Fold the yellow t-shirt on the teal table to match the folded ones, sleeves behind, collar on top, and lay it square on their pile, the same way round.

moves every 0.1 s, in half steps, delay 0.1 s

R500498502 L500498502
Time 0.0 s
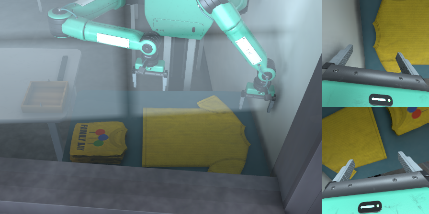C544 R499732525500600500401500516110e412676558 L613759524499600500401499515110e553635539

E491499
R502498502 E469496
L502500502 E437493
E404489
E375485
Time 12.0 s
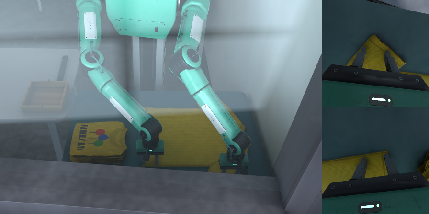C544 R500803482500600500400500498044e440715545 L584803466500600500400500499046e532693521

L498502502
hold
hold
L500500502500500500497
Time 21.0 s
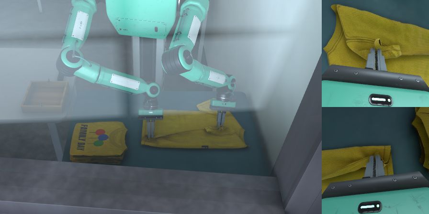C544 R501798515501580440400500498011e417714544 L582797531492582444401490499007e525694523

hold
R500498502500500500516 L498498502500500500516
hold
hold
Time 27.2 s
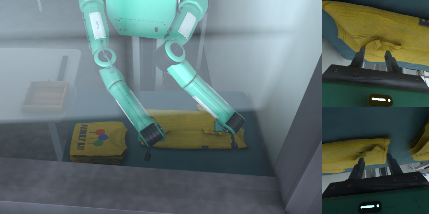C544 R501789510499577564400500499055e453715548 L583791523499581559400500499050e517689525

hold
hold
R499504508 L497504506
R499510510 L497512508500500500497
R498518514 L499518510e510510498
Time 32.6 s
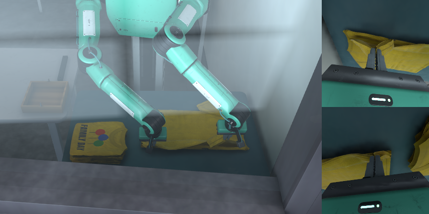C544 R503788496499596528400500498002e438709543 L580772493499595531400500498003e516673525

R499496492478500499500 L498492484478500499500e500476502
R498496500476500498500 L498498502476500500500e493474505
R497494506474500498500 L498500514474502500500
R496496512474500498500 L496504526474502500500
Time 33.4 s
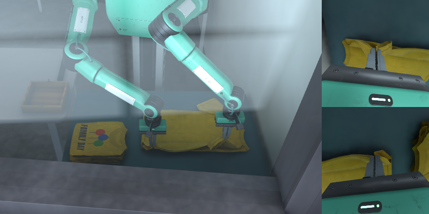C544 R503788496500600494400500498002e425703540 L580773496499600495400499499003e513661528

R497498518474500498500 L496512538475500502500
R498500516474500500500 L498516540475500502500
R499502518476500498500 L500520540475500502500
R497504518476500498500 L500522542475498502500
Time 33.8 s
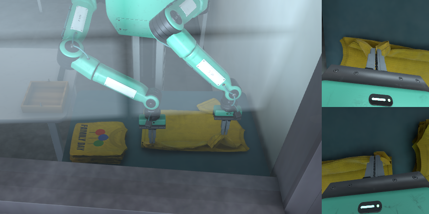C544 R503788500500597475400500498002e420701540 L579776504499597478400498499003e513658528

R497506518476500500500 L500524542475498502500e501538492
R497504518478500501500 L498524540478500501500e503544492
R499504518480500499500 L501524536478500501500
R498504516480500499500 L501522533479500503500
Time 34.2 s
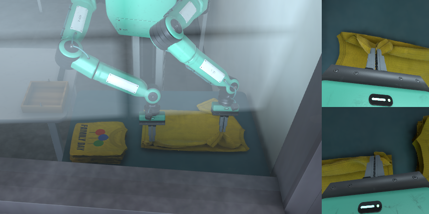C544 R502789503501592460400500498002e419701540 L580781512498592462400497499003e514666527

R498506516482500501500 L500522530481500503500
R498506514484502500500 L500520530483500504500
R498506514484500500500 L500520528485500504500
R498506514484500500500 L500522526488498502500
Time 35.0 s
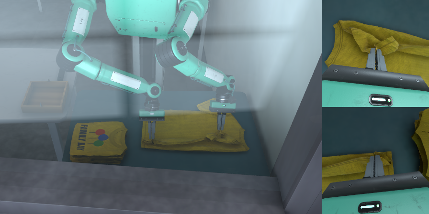C544 R502792508501580440400500498002e419705541 L580791522494582442400492499003e519685524

R499502510490500499500 L500514516492500501500
L501508510
R498500502
hold
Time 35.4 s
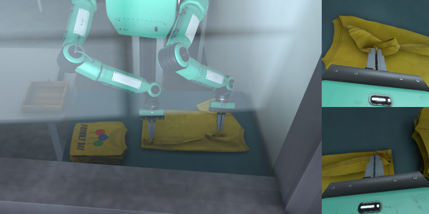C544 R502793509501577436400500498002e420707542 L580793524494579438400491499003e522691524

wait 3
R500498500
R500500500
hold
hold
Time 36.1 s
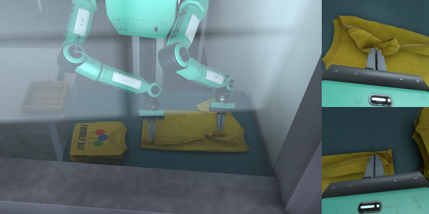C544 R502793509501577436400500498002e420707542 L580793524494579439400491499003e522691524

hold
R499498506496500499500 L497498506500500502500
R499498508494500499500 L497498510
R498500512494500501500 L498500512500500502500
R498502514494500501500 L498500514499500504500
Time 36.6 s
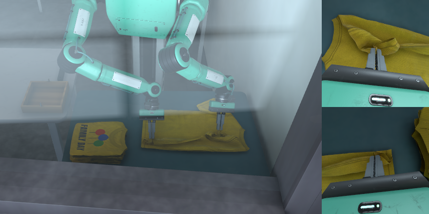C544 R502793509501575434400500498002e420708542 L580794525493579439400491499003e522691524

R500502516492500501500 L498500516
R499502518492500499500 L498500516501500504500
R499500518492500499500 L498500516
R498500514492500499500 L498500514501500504500
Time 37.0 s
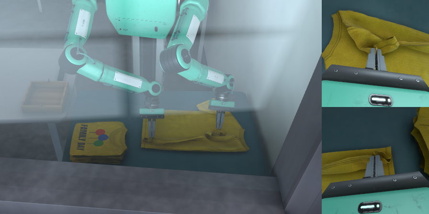C544 R502794512501572431400500498002e421709542 L580794528492579439401488499003e524693523

R498500512492500499500 L498500512
R499500510494500501500 L499500510
R499500508 L497500508
L497498506500500502500
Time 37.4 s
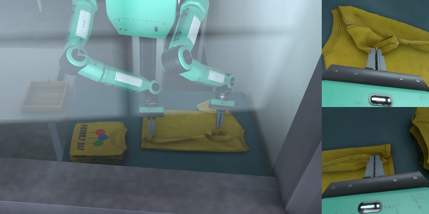C544 R502794514501568427400500498002e422711543 L580794530490579439401487499003e525694523

hold
L500498502
hold
hold
hold
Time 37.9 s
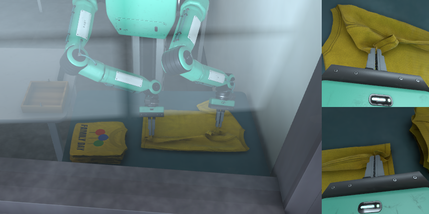C544 R502795515501568427400500498002e422711543 L580795530490579439401486499003e525694523

L500498502
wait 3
R497498506 L499500506
R497500508 L499502510
R498502512 L498504514502500500500
R498504512 L498504516
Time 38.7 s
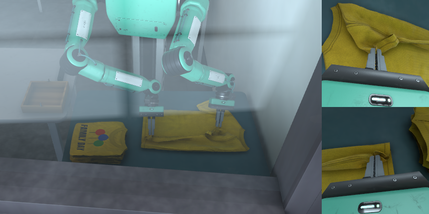C544 R501795515501568427400500498002e422711543 L580795531489579440401486499003e526695523

R498504514 L497504518
R496504512 L499504518
R497502510 L500504516502500500500
R497502510500500500510 L498504514502500498510
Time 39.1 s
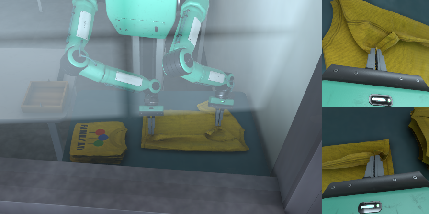C544 R501796518501568427400500498002e422712543 L580796535489580440401486498003e526697523

R499502510 L498502512500500498509
R499502510498500500518 L499502510500500500515
R501500510 L499500510
R501498510500500500510 L499498510500502500510
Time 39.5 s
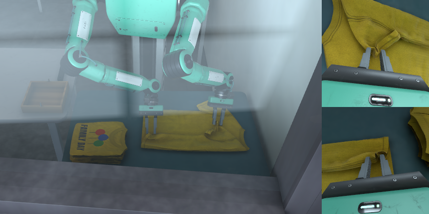C544 R501797519501568427400500498023e422713544 L580797537490580441401486498024e526699524

R498498512 L498496512
R498496512 L498496512500500500500
R499498510 L499498510
hold
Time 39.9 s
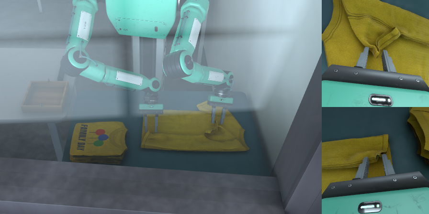C544 R501797521501568427400500498033e422714544 L580797539489580441401486499033e527699524

hold
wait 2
R497490508506500499503 L501488510504500499503
R496480516512500500505 L501478518510502498506
R495472519516500500500 L501472520515502496500
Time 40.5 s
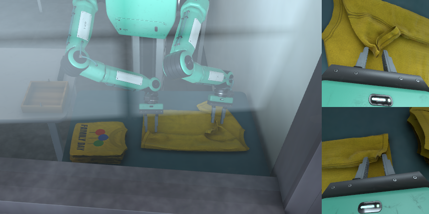C544 R501796522501569428400500498036e422713544 L580797539490581442401486499036e526699524

R495470521518500501500 L499470518519502495500
R496470516522500499500 L500468514521502495500
R495470509526500500500 L503468507521502495500
R495468505530500500500 L504468499521502495500
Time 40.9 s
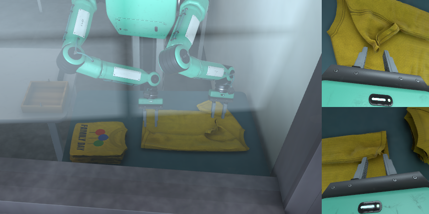C544 R500791526501578438400500498038e418708542 L580791543491588453401489499039e522692524

R495466503530500500500 L507468491523502495500
R494466501532500501500 L513468484523500493500
R494468497532500501500 L513468478521500493500
R495470491530500500500 L516470472521500495500
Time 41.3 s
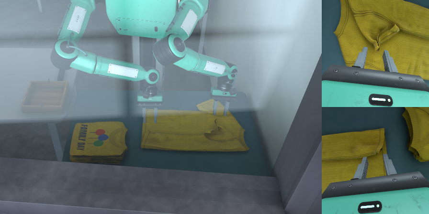C544 R499784526501590456400500498038e414701541 L582785541494594468400493498039e517681525

R496472489530500500500 L517472466521502495500
R496474487528500500500 L518476460519502495500
R494476483524500500500 L518478458517500494500
R493478481520500501500 L518482460515500496500
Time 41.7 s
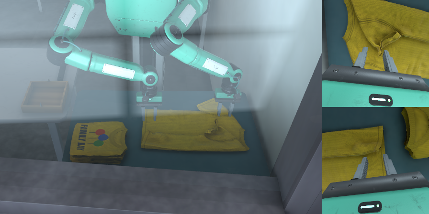C544 R499779524500597477400500498038e411696540 L585779534498598482400497499039e514671526

R494484483518500501500 L515484464513500496500
R497490491 L509490479
R498496500504500501500
hold
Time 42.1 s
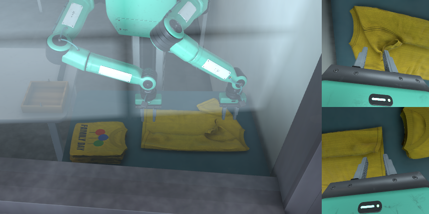C544 R498775520500599489400500498038e410695540 L589777526500600491400500498039e514666526

R500498502 L497498504
hold
hold
L498500502
hold
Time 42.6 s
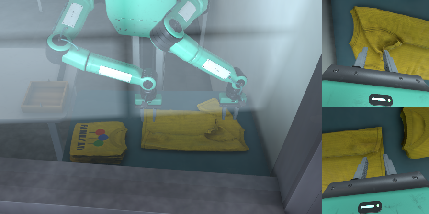C544 R498775520500599490400500498038e410695540 L588777526500600491400500498039e514666526

hold
hold
R498498500500508500500 L500498498502508500500
R497498495502514498500 L501498494502514500500
R497500493502520498500 L503498490502518498500
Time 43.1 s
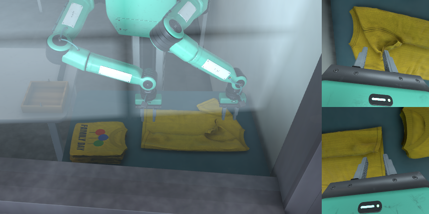C544 R498775520500599490400500500038e410695540 L588777526500600491400500500039e514667526

R495500493502522498500 L504500488502520498500
R497500493502524500500 L504500486502524498500
R495500491502526498500 L506500487502526500497
R497500491502526498500 L506500485502526500500
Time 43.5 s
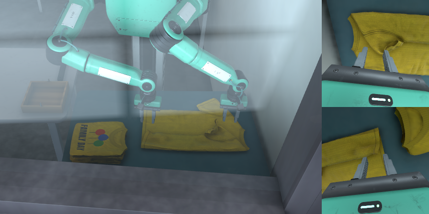C544 R497775518499600492401501516038e410696540 L589777523500600493401501515039e514668526

R495502491502528498500 L508500485502528498500
R495502491502530498500 L506500485502530498500
R496502489504532499497 L507500483502532498500
R496502489504534499500 L508502485502532498500e505506497
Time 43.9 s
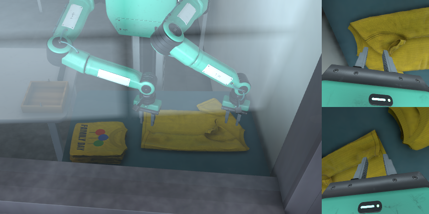C544 R497776516499600494406501535038e410698541 L591777520499600495406501535036e515671526

R498504490504534499500 L509502483502532498500
R496506489502534498500 L509502483502534498500
R498506490502536498500 L509504483502534498497
R496506489504536499500 L508504485502534498500
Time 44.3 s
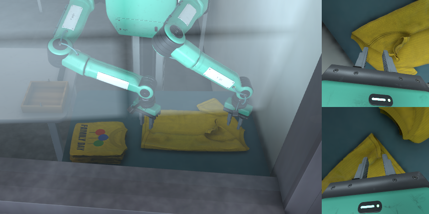C544 R496777513499600497418501557035e410700541 L593778516499600497417501556036e516672525

R498506490504536499500 L511504483504534499500
R497506491504534499500 L511504483504536499500
R497508491504534501500 L508506485504534499500
R497510491504532501500 L508506485502532500500
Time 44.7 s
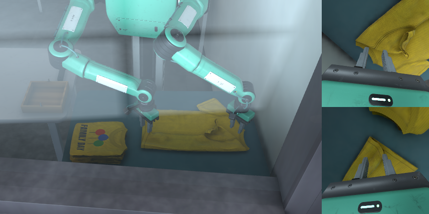C544 R496779511500600500435500576035e411703542 L595780512499600500434499575033e517676524

R497512491502530500497 L508510487502532502500
R497512491502528502500 L510512487504530503500
R499514492504528503500 L510514487504530501500
R499516492504528501500 L508516489504530501500
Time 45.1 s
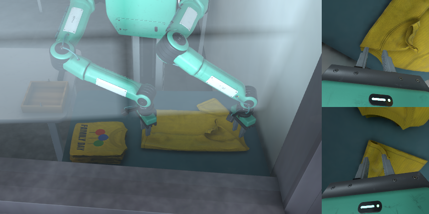C544 R495782508499600503454497589032e412705542 L597782509499600503452497588033e520679523

R497516491502528500500 L507518491502528500500
R497516493502526502500 L508518489502526500500
R499516496502526502500 L509518491502526500500
R499518496502524500500 L507518491504524501500
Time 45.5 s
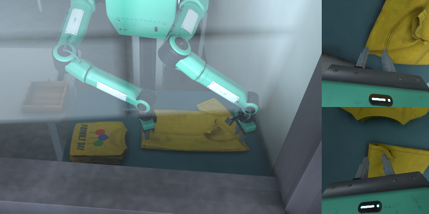C544 R495785506499600505472495596032e414708543 L599786506499600505471495596033e522683523

R499516494502522500500 L507518493504524501500
R499516496502520500500 L505516493502522500500
R500514498502520500500 L505514495502520500500
R500512498502518500500 L505512495502516500500
